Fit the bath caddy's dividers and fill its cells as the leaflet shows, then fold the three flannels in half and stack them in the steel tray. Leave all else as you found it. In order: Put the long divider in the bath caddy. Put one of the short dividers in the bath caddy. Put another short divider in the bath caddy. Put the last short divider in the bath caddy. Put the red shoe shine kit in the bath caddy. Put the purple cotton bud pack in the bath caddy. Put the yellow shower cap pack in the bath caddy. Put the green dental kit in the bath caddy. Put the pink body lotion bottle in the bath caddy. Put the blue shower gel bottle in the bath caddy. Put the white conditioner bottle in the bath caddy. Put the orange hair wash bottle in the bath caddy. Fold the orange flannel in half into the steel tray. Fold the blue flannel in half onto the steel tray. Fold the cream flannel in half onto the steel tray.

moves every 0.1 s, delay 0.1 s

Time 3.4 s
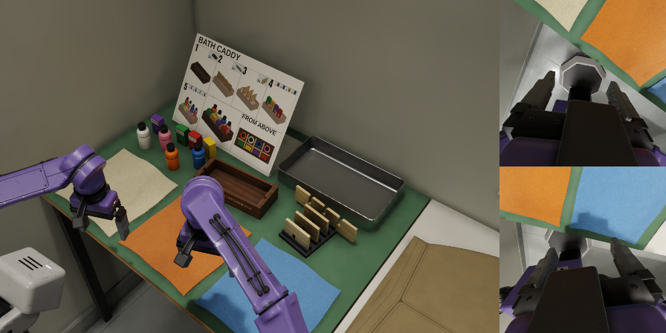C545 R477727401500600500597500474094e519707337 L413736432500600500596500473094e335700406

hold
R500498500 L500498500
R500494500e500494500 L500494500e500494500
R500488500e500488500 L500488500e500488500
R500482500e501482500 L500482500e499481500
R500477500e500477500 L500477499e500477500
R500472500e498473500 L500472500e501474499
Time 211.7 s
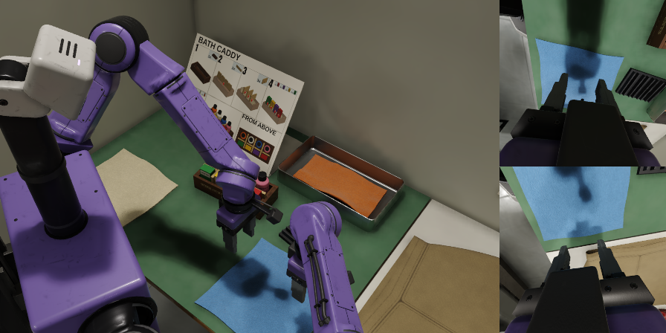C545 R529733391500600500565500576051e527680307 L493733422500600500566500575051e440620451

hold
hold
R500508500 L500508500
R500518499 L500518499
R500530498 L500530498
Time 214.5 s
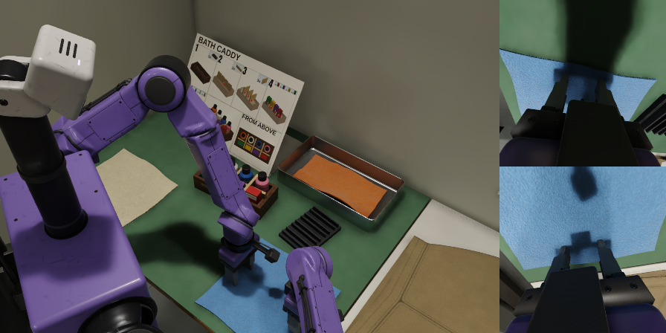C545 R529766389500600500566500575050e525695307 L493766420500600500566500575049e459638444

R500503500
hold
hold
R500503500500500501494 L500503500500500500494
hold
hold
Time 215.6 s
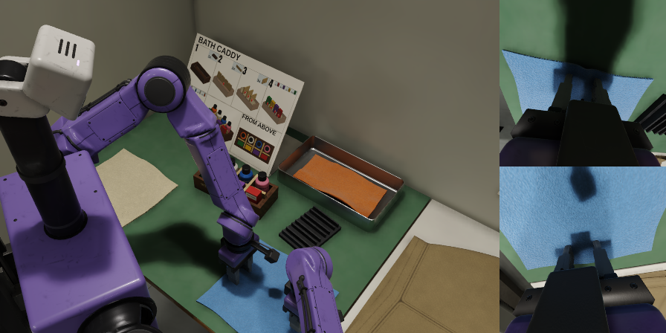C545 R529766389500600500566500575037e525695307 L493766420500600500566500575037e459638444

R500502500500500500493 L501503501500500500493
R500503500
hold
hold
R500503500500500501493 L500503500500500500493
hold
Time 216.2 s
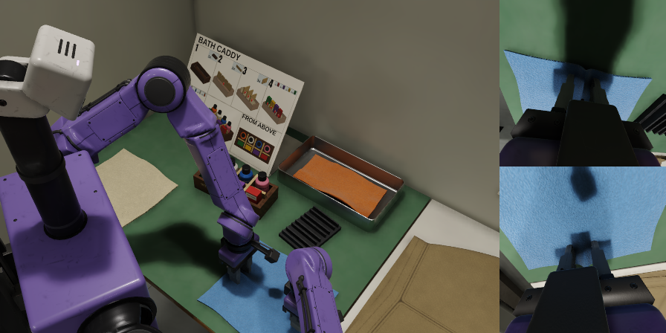C545 R529766389501600500566499575030e525695307 L493766420500600500566500575031e459638444

hold
hold
R500503500499500500493 L500503501500500501493
hold
hold
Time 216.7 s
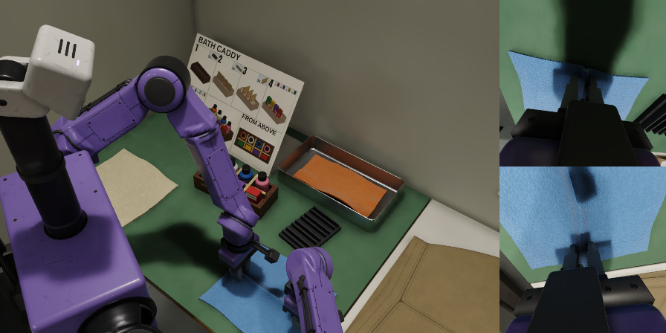C545 R529766389500600500566500575018e525695307 L493766420500600500566499576019e459638444

R500504500
R500504500500500500493 L500502501500500500493
R500503500 L500503501
hold
hold
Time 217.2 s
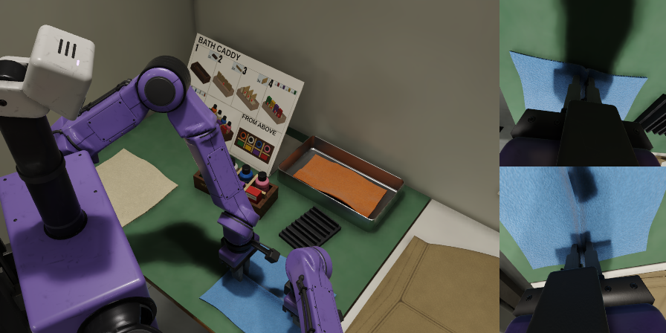C545 R529766389500600500566500575013e525695307 L493766420500600500566500576013e459638445

R500504500500499501495 L500503500500500500495
hold
R500503500500500500497 L500503500500500500497
hold
hold
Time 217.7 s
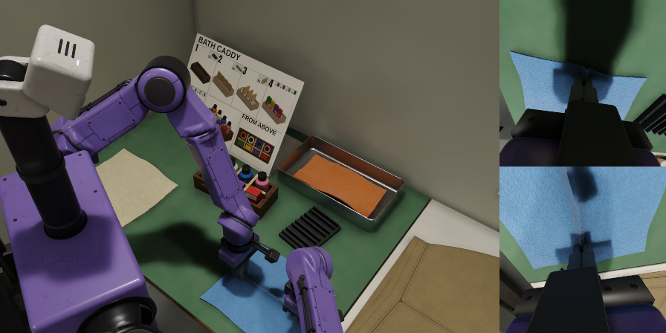C545 R529766389500600500566500575005e525695307 L493766420500600500565499576005e459638444

hold
R500504499500500501497 L500503500500501501497
R500503499500500501504 L500503500500501501504
hold
L500503500499500500500
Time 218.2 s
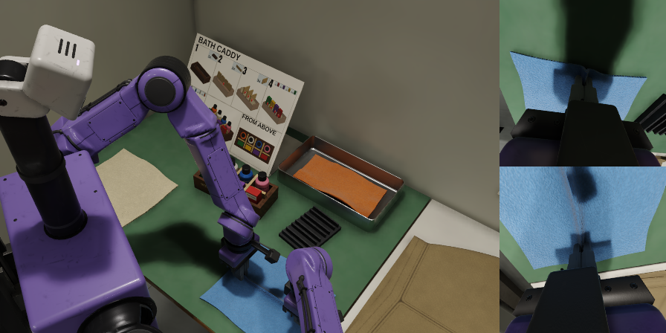C545 R529766389500600501566500575005e525695307 L493766420500600501566500575005e459638444

hold
hold
L500503500500500500500
hold
hold
hold
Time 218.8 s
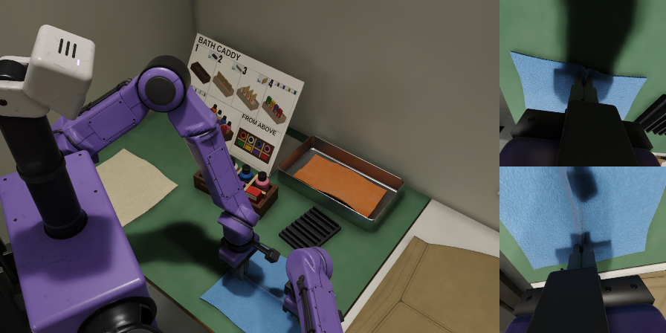C545 R529766389500600501566500575005e525695307 L493766420500600500566500575005e459638445

R500498500 L500497500
R500491499 L500490500
R500482499 L500482500
R500474500 L500475500
R499471500 L499471500
R500471500e502487500 L499470500
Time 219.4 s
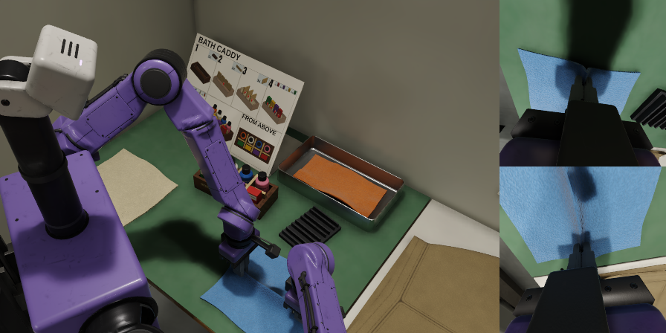C545 R529760389500600500566500575005e526692306 L493760420500600500566500575005e456634447

R500471500e501490499 L500471500
R500471500 L500472500
R500471500 L500472500e484485504
R500471500 L499471500
R500471500 L500471500
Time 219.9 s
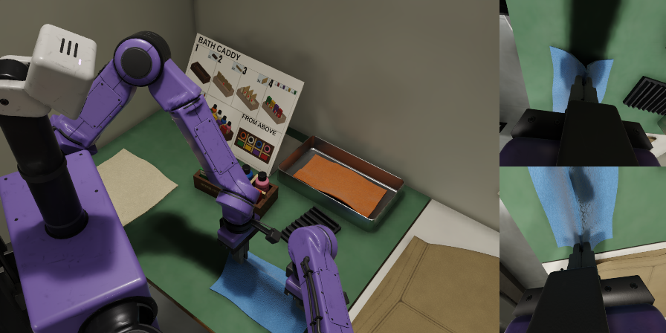C545 R529747389500600500566500575005e526686305 L493747420500600500566500575005e448627450

R500471500 L500471500
R500471500 L500472500
R500471500e501487501 L500471500
R500471500e501489501 L500471500
R500472500 L500471500
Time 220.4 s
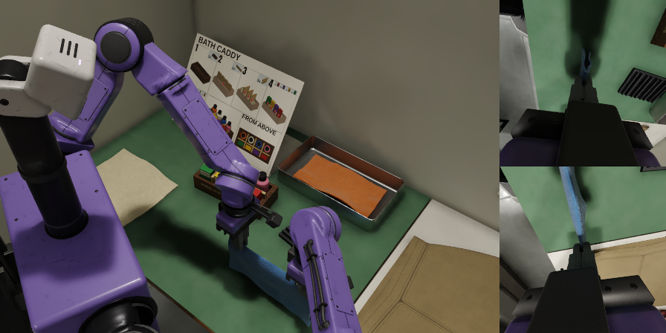C545 R529733389500600500566500575005e527679305 L493733420500600500566500575005e440621453

R500471500 L500471500
R500472500 L499472500e483493501
R500471500 L500471500e482493500
R500472500 L499472500
R500476500 L500476500
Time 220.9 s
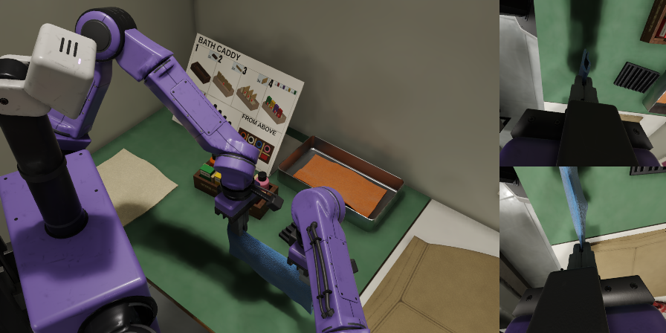C545 R529720389500600500566500575005e527673305 L493720420500600500566500575005e433617455

R500483500 L500483500e494499506
R500491500
L500497501
hold
hold
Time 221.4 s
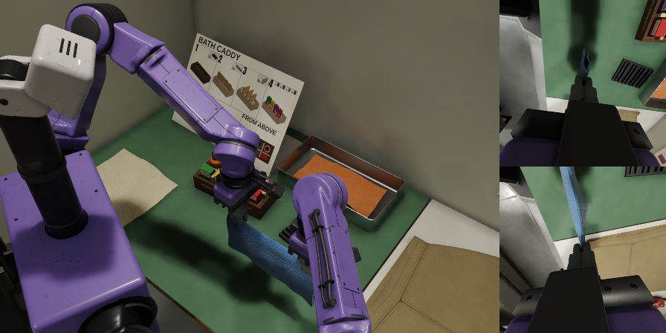C545 R529712389500600500566500575005e526669306 L493712420500600500566500575005e430616457

hold
hold
L500500500
hold
hold
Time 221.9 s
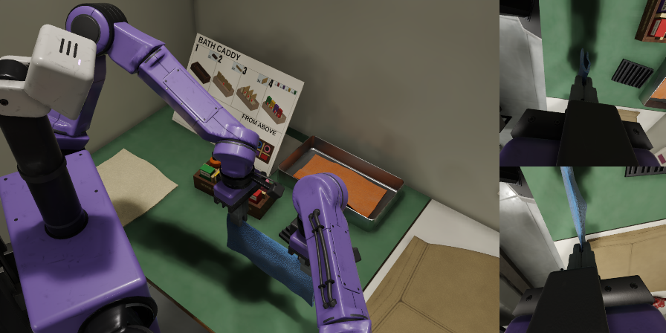C545 R529712389500600500566500575005e526669306 L493712420500600500566500575005e429616457

hold
hold
hold
hold
hold
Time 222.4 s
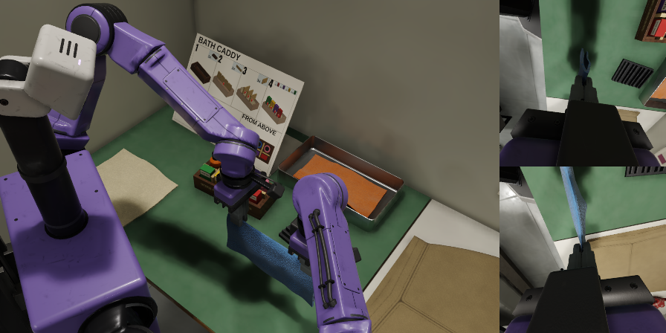C545 R529713389500600500566500575005e526669306 L493712420500600500566500575005e429616457

hold
hold
hold
B502500502
B511500514
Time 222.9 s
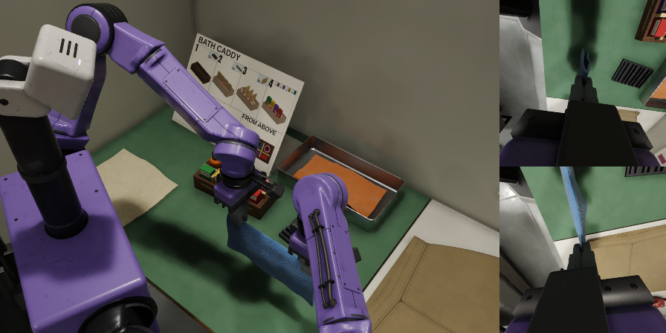C545 R529713389500600500566500575005e526669306 L493712420500600500566500575005e429616457

B524501532
R502502504499499500500 B537502551
B545503561
L502502505 B547503562
L499500502 B542502554
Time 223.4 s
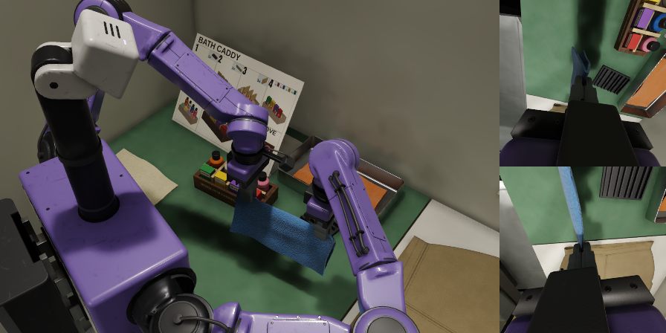C545 R539713415500600500554500584005e546669328 L500713441500600500554500584005e431616465

B531502540
B517501522
R498497496
R499498496 L499498496
L500499497
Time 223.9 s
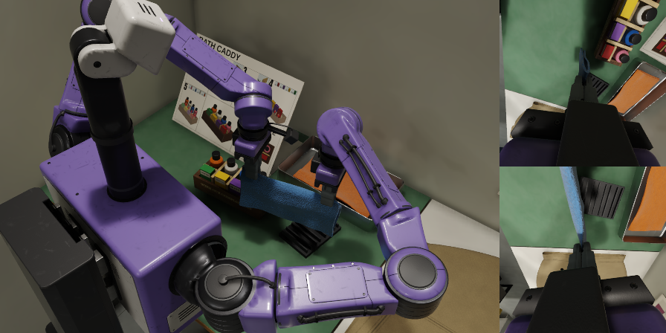C545 R544713434500600500545500589005e562669353 L501712455500600500545500589005e431616474

hold
hold
R500500501500500500500
hold
hold
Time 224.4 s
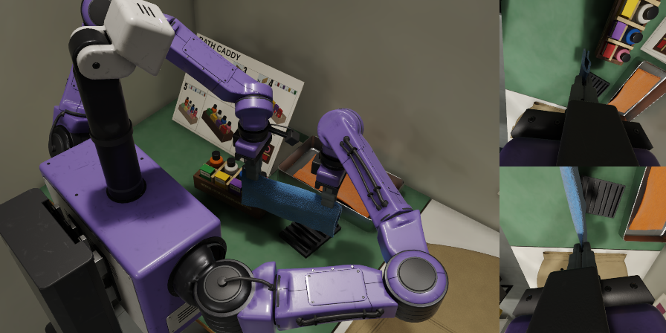C545 R544713433500600500545500589005e562669352 L502712455500600500546500589005e431616474

hold
R500500500
hold
hold
hold
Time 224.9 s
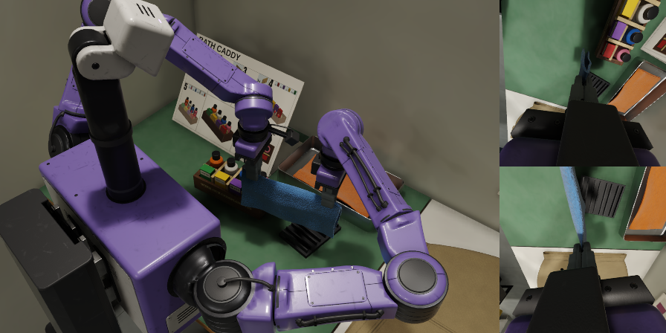C545 R544713433500600500545500589005e562669351 L502712454500600500546500589005e431616474

hold
hold
hold
hold
hold
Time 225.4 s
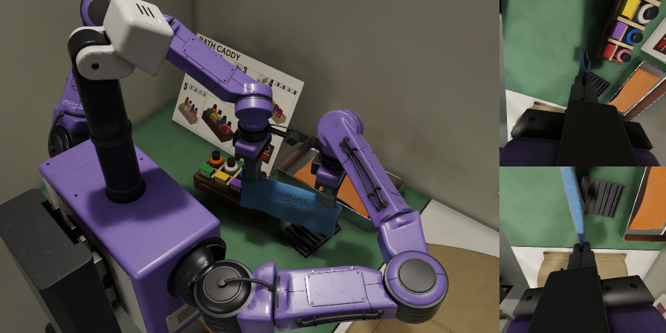C545 R544713433500600500545500589005e562669351 L502712454500600500546500589005e431616474

hold
hold
hold
hold
hold
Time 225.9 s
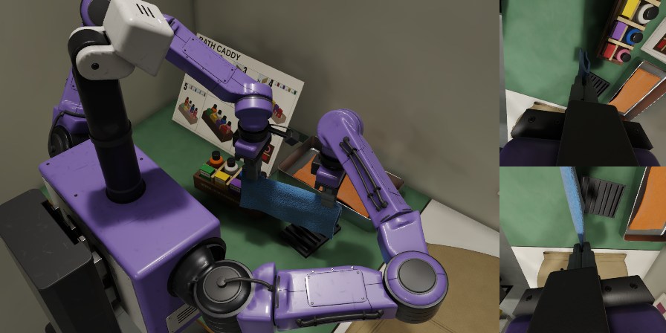C545 R544713433500600500545500589005e562669351 L502712454500600500546500589005e431616474

hold
hold
hold
hold
hold
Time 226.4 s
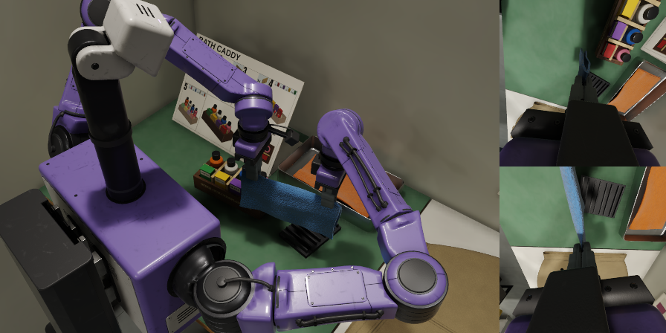C545 R544713433500600500545500589005e562669351 L502712454500600500546500589005e431616474

hold
hold
hold
hold
hold
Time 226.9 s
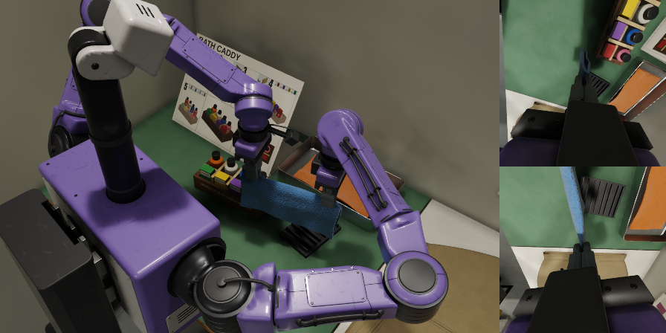C545 R544713433500600500545500589005e562669351 L502712454500600500546500589005e431616474

hold
hold
hold
hold
R503500504501500500500 L503500504501500500500
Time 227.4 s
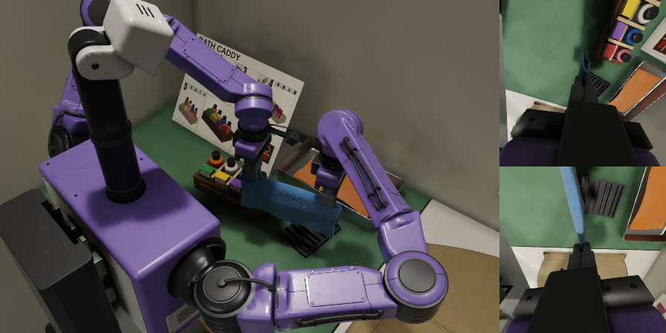C545 R544713433500600500545500589005e562669351 L502712454500600500546500589005e431616474

R506500507502501499500 L506500509502501499500
R510500513503503498500 L512500517503502498500
R514500518504504498500 L517500523504504498500
R519500523505505497500 L522500530505505497500
R522500527506505496500e500506513 L526500535506505497500e512506501
